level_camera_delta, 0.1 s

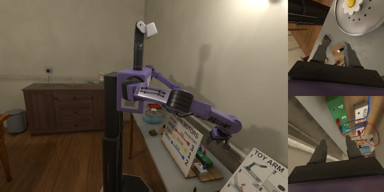R 442 495 804, -4 84 55, -100 0 -7, 50. L 212 489 1338, -54 78 -33, 60 63 50, 45. Base. Camera 1442, 2 28 96, 100 -6 0

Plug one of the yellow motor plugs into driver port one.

R500500500 L470508577533474518500 B500500500
